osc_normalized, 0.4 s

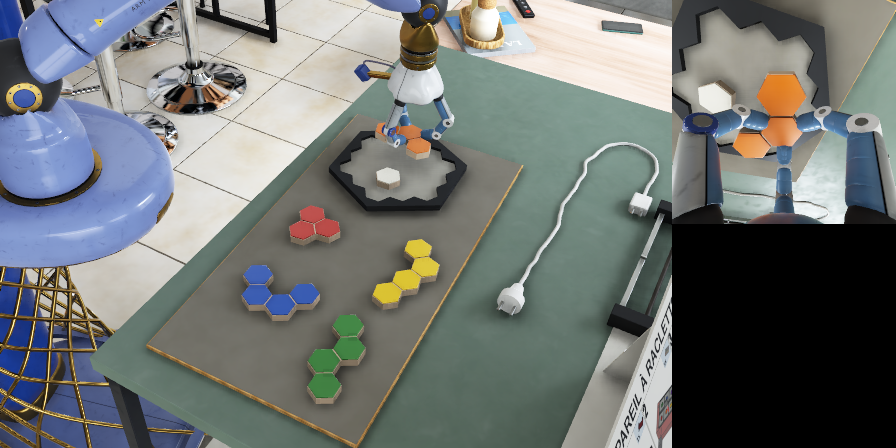R 574 302 56, -1 -1 -100, 47 88 -1, 33, tips 0 -27 132, 20 12 132, -20 12 132. Base. Camera 728 -795 864, -19 71 -68, 97 26 0

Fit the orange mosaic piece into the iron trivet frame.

[0.051, 0.143, -0.040, 0.001, -0.002, 0.352, 0.75, 0.000, 0.000, 0.000, -0.007, 0.008, 0.005, 0.007, 0.002, 0.005, 0.000, 0.000, 0.000]
